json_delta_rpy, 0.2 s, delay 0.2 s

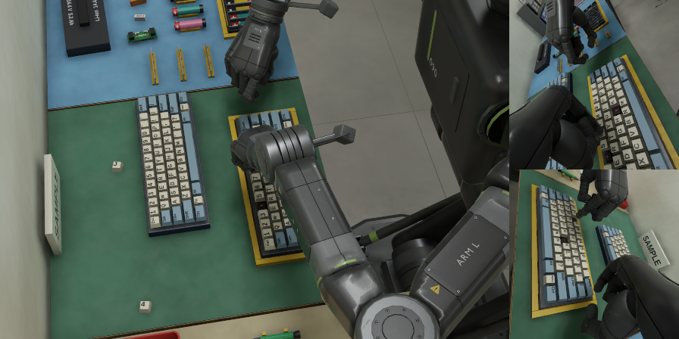R 351 -157 74, 1 -1 -100, 60 80 0, 9, tips 17 30 106, 18 64 108, 7 43 74, -9 40 66, -21 39 59. L 366 25 74, 0 0 -100, -20 98 0, 0, tips 21 -44 80, 17 -48 124, 6 -44 74, -10 -40 66, -23 -39 60. Base. Camera 499 738 1115, -9 -57 -82, -99 17 -1

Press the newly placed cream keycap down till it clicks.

{"right": {"position": {"x": -0.1, "y": -0.1, "z": 0.3}}, "left": {"position": {"x": 0.1, "y": 0.5, "z": -0.1}}}
